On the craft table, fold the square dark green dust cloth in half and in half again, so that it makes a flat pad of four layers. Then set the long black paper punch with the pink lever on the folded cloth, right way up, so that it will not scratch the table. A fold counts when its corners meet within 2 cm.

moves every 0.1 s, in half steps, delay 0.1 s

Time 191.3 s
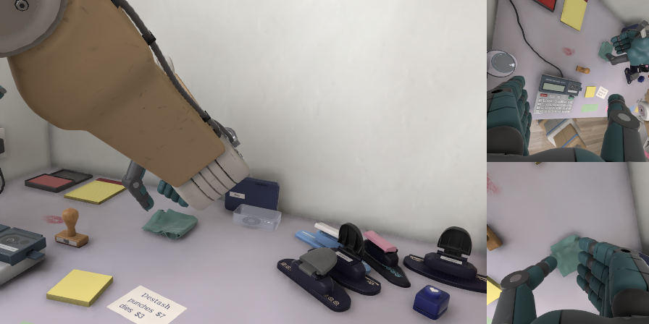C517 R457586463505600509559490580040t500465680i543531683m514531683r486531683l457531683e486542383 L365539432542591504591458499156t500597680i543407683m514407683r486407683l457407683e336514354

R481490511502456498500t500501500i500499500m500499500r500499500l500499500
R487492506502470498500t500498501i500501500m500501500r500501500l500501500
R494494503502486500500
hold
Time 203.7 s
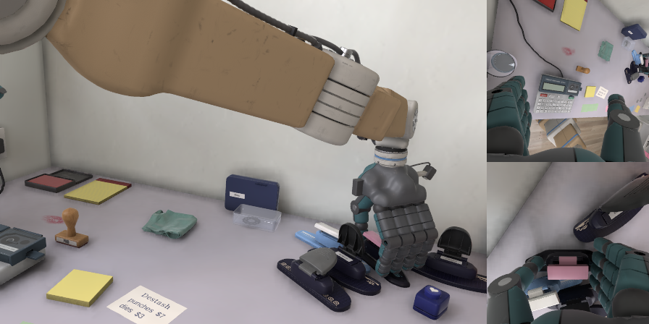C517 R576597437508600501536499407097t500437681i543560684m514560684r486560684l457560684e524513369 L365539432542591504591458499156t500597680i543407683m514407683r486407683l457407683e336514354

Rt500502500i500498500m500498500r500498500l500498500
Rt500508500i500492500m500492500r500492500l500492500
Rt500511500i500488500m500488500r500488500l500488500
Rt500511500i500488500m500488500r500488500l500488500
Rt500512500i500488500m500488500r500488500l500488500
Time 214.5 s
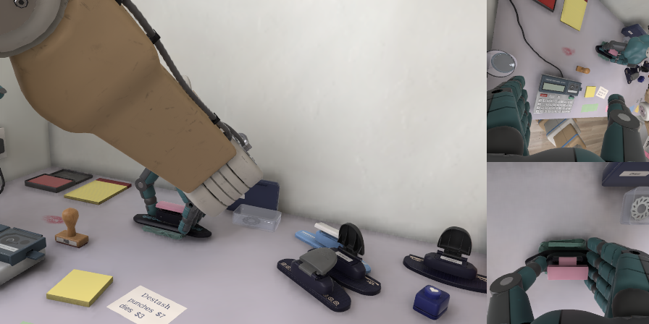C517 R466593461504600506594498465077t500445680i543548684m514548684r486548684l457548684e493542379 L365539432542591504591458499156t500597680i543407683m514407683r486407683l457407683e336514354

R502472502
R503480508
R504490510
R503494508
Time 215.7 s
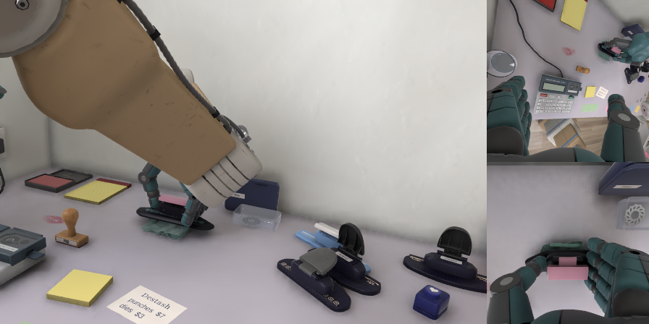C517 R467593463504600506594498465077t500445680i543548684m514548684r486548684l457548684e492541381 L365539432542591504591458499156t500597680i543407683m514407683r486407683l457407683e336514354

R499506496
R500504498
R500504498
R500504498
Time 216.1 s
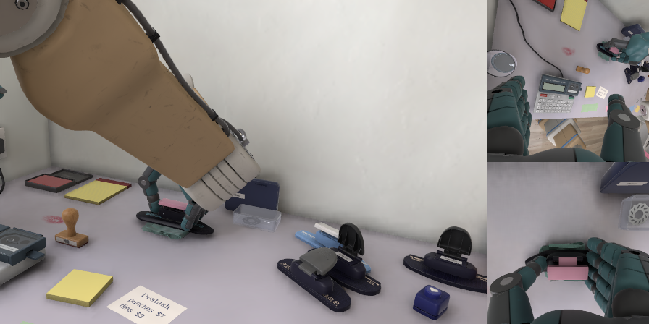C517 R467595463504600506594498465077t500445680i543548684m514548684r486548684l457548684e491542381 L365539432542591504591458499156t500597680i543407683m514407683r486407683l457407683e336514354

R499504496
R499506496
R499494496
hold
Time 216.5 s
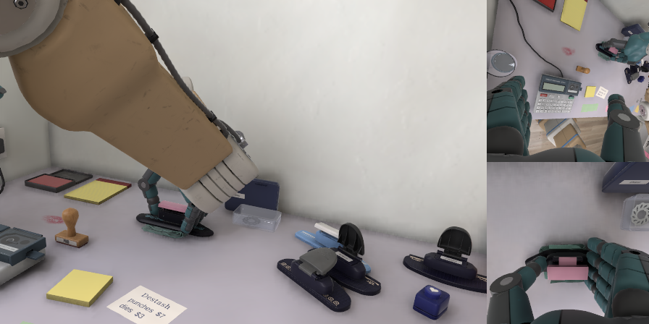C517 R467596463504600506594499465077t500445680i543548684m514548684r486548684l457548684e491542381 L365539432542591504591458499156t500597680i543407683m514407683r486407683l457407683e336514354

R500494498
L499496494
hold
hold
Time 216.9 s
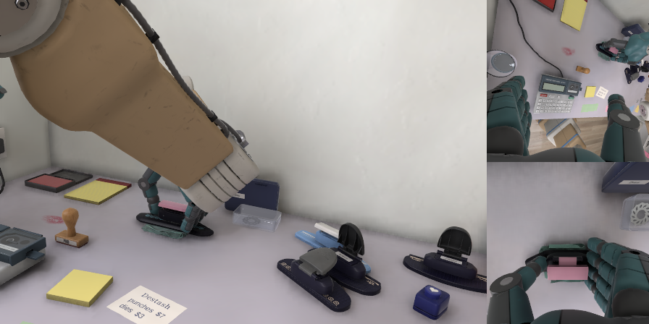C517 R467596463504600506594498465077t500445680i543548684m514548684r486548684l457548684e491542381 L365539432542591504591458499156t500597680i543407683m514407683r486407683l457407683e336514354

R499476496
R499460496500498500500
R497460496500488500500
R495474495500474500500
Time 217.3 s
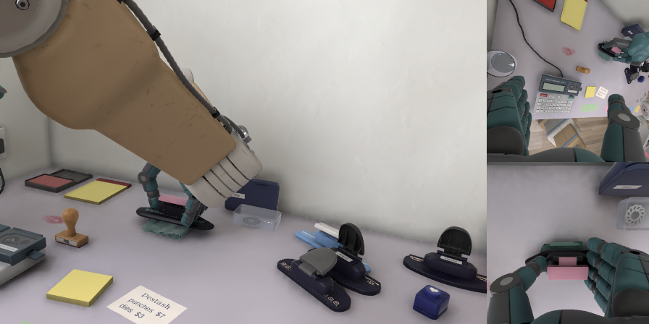C517 R467590463504600506596498471077t500445680i543548684m514548684r486548684l457548684e493540381 L365539432542591504591458499156t500597680i543407683m514407683r486407683l457407683e336514354

R495484495500462500500
R497492492500454500500
R495494493500452500500
R495494493500450500500
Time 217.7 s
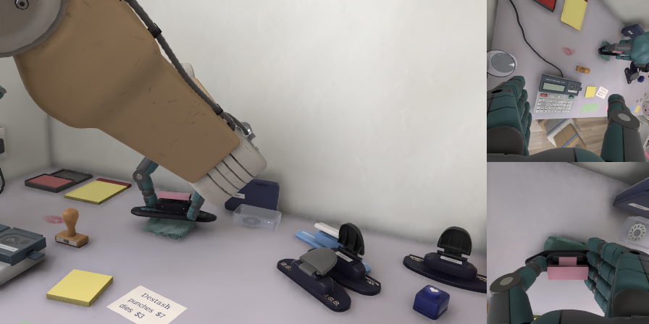C517 R466589462502600507600498501077t500445680i543548684m514548684r486548684l457548684e494539381 L365539432542591504591458499156t500597680i543407683m514407683r486407683l457407683e336514354

R493494493502450500500
R493494493500452500500
R495494493500452500500
R495496493500450502500
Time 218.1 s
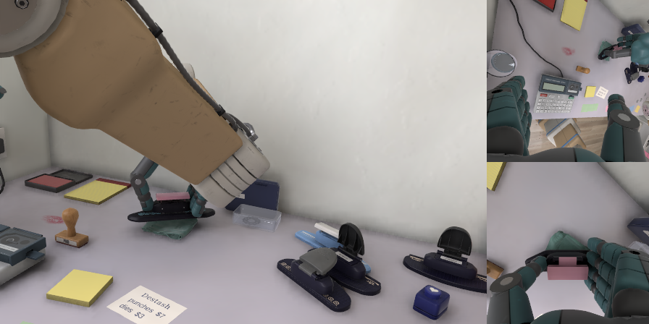C517 R465589462499600507592498538077t500445680i543548684m514548684r486548684l457548684e495539380 L365539432542591504591458499156t500597680i543407683m514407683r486407683l457407683e336514354

R495496493500450500500
R495494493500450500500
R493494493500450500500
R493496493500450500500
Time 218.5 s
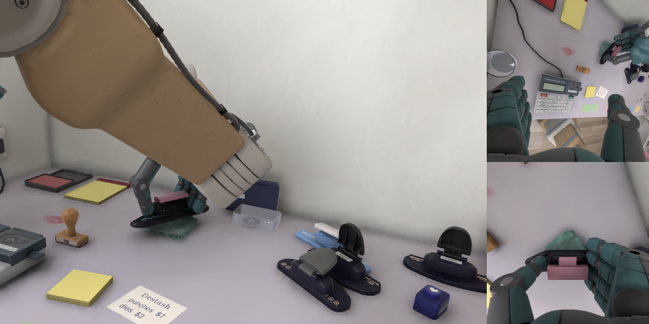C517 R464589461496600506571498571077t500445680i543548684m514548684r486548684l457548684e495539380 L365539432542591504591458499156t500597680i543407683m514407683r486407683l457407683e336514354

R493496493500450500500
R495494493502452500500
R495494495502460500500
R497494494500472500500
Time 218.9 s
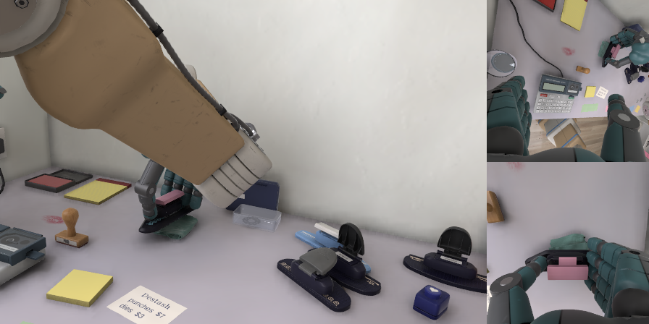C517 R462590460494600505539498592077t500445680i543548684m514548684r486548684l457548684e495540380 L365539432542591504591458499156t500597680i543407683m514407683r486407683l457407683e336514354

R497494496500486500500
R499494496500496500500
hold
hold
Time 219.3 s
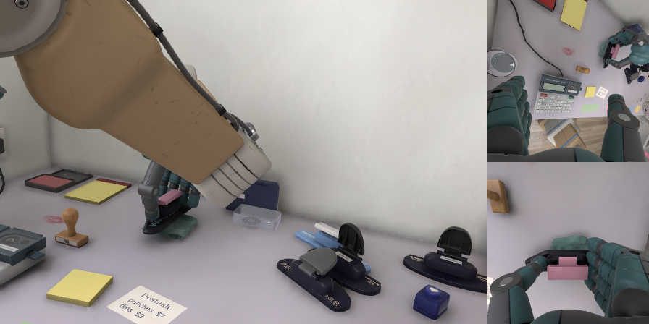C517 R462589460494600504535498594077t500445680i543548684m514548684r486548684l457548684e495539380 L365539432542591504591458499156t500597680i543407683m514407683r486407683l457407683e336514354

R500496498
R498500498499500494500
R494502499496500488500
R492504499496500486500
R494504499496500486500
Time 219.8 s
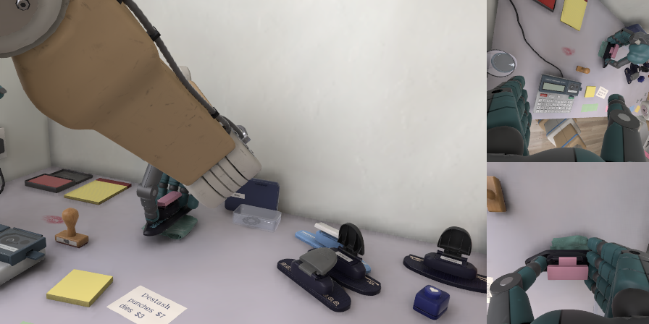C517 R461592460502600501535498594077t500445680i543548684m514548684r486548684l457548684e490541382 L365539432542591504591458499156t500597680i543407683m514407683r486407683l457407683e336514354

R497504496496500488500
R495502497497500492500
R497504496499500496500
R500504498
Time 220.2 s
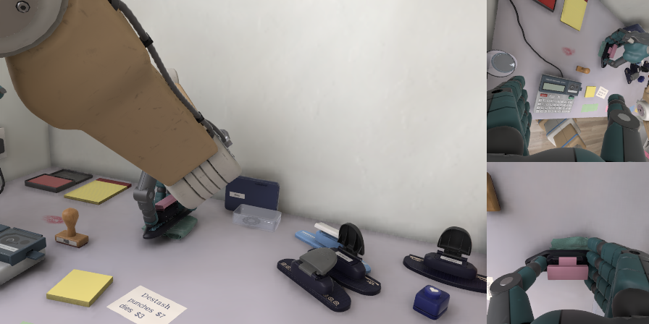C517 R461593460507600499535499594077t500445680i543548684m514548684r486548684l457548684e485543383 L365539432542591504591458499156t500597680i543407683m514407683r486407683l457407683e336514354

R502504498
R500504498
R499506496
R499506496
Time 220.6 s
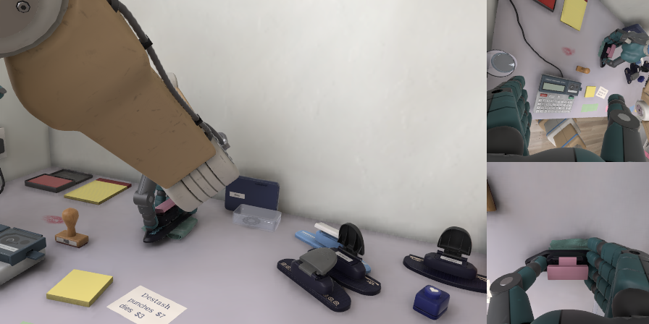C517 R461596460507600499535498594077t500445680i543548684m514548684r486548684l457548684e484543383 L365539432542591504591458499156t500597680i543407683m514407683r486407683l457407683e336514354

R499506496
R499494496
hold
hold
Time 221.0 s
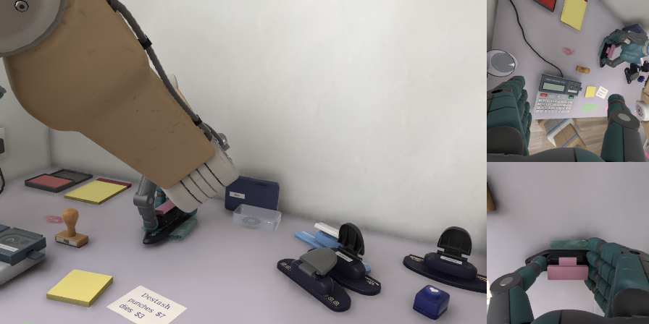C517 R461596460507600499535498594077t500445680i543548684m514548684r486548684l457548684e485543383 L365539432542591504591458499156t500597680i543407683m514407683r486407683l457407683e336514354

hold
hold
hold
R499496496503500504500
R501496496503500508500
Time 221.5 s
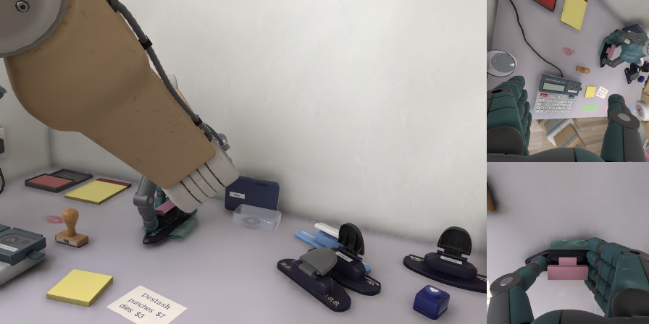C517 R461596460506600500535498594077t500445680i543548684m514548684r486548684l457548684e485543382 L365539432542591504591458499156t500597680i543407683m514407683r486407683l457407683e336514354

R505496495504500510500
R505496495504500512500
R503498495504500512500
R503498495504502510500
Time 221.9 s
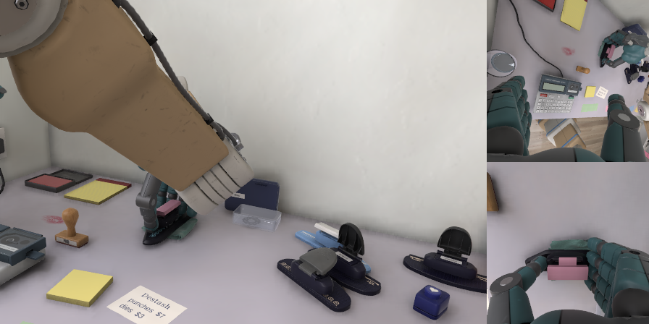C517 R462596460498600503535498594077t500445680i543548684m514548684r486548684l457548684e491543380 L365539432542591504591458499156t500597680i543407683m514407683r486407683l457407683e336514354

R501496496503500506500
hold
hold
hold
Rt500512499i500494499m500494499r500494499l500494499
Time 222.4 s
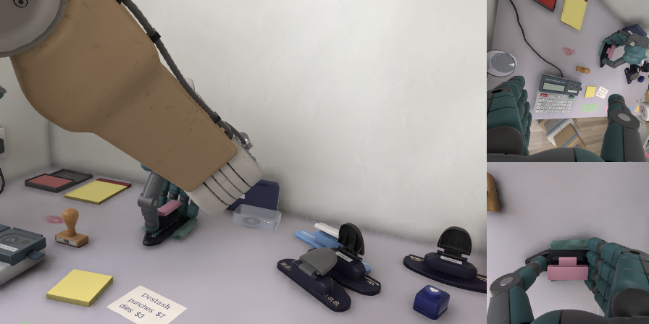C517 R462596460495600504535498594079t500444680i543549684m514549684r486549684l457549684e493542379 L365539432542591504591458499156t500597680i543407683m514407683r486407683l457407683e336514354

Rt500501500i500501500m500501500r500501500l500501500
Rt500499500
Rt500499500i500502500m500502500r500502500l500502500
Rt500498500i500502500m500502500r500502500l500502500
Rt500497500i500503500m500503500r500503500l500503500
Rt500491500i500509500m500510500r500510500l500509500
Rt500486500i500512500m500515500r500514500l500512500
Rt500485500m500511500r500511500
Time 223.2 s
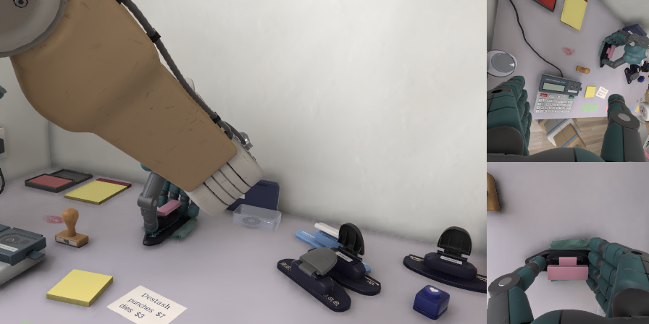C517 R462596460495600504535498594091t500439680i543556684m514556684r486556684l457556684e493542379 L365539432542591504591458499156t500597680i543407683m514407683r486407683l457407683e336514354

Rt500488500m500506500r500505500
Rt500491500m500502500
Rt500495500
Rt500502500
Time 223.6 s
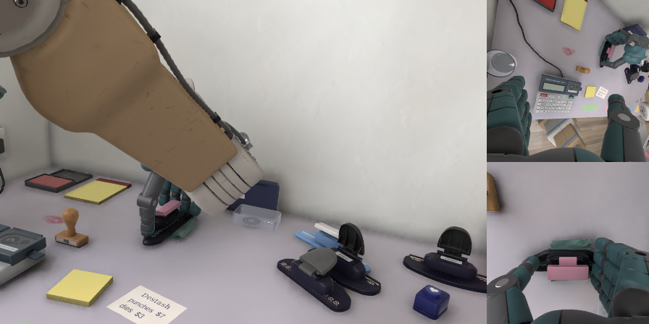C517 R462596460495600504535498594111t500426680i543563684m514563684r486563684l457563684e493542379 L365539432542591504591458499156t500597680i543407683m514407683r486407683l457407683e336514354

Rt500505500
hold
Rt500504500
hold
R500486498
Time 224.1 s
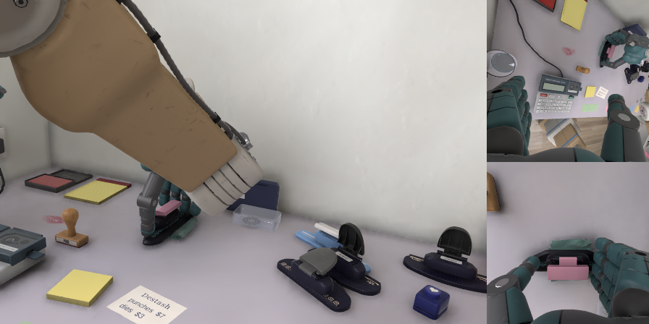C517 R462596460495600504535498594108t500430680i543563684m514563684r486563684l457563684e493542379 L365539432542591504591458499156t500597680i543407683m514407683r486407683l457407683e336514354

R500468498t500502501
R499452496
R501444496t500502500
R502436498t500502500
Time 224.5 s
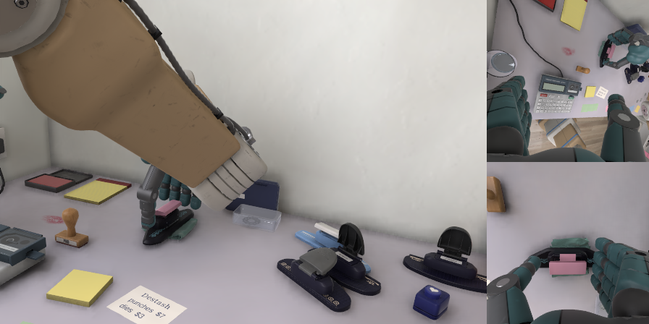C517 R462588460495600504535498594106t500432681i543563684m514563684r486563684l457563684e495539381 L365539432542591504591458499156t500597680i543407683m514407683r486407683l457407683e336514354

R500432498498500500500
R500426498498500498500
R499426496496500499500
R499434496498500498500
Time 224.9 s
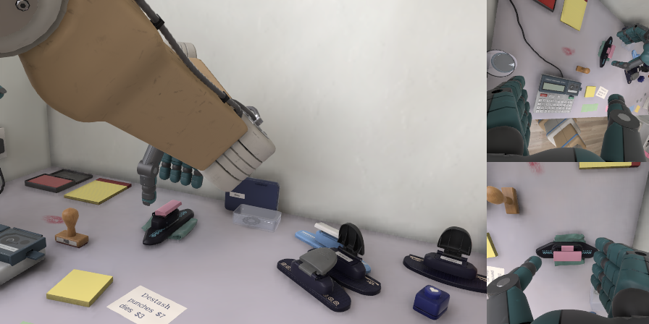C517 R462575460496600503535499594105t500433680i543563684m514563684r486563684l457563684e496532385 L365539432542591504591458499156t500597680i543407683m514407683r486407683l457407683e336514354

R500450498498500498500
R500468498
hold
R499494496
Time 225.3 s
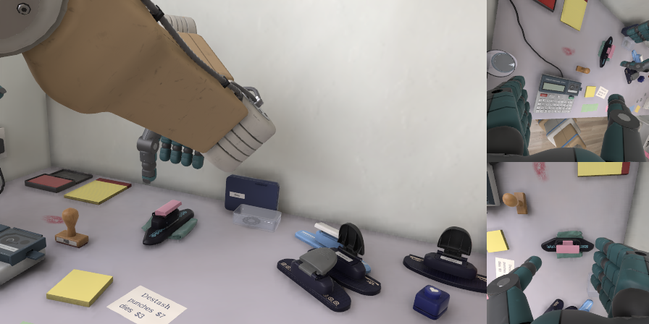C517 R462566460496600502535500594105t500433680i543563684m514563684r486563684l457563684e496529387 L365539432542591504591458499156t500597680i543407683m514407683r486407683l457407683e336514354

hold
hold
hold
hold
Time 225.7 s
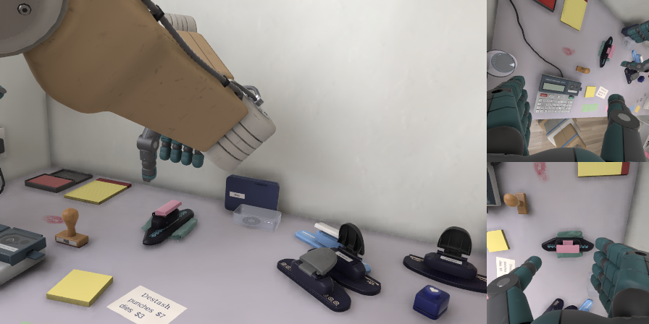C517 R462566460496600501535500594105t500433680i543563684m514563684r486563684l457563684e496529387 L365539432542591504591458499156t500597680i543407683m514407683r486407683l457407683e336514354

hold
hold
hold
hold
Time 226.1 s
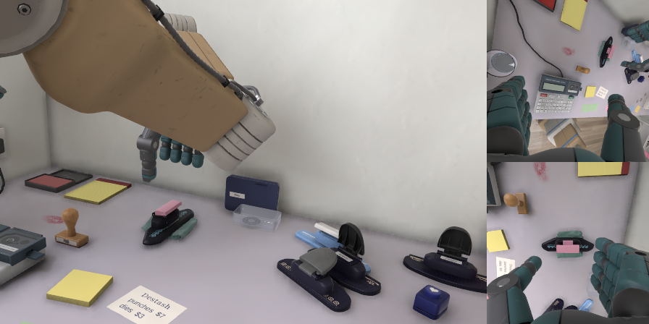C517 R462566460496600501535500594105t500433680i543563684m514563684r486563684l457563684e496529387 L365539432542591504591458499156t500597680i543407683m514407683r486407683l457407683e336514354

done
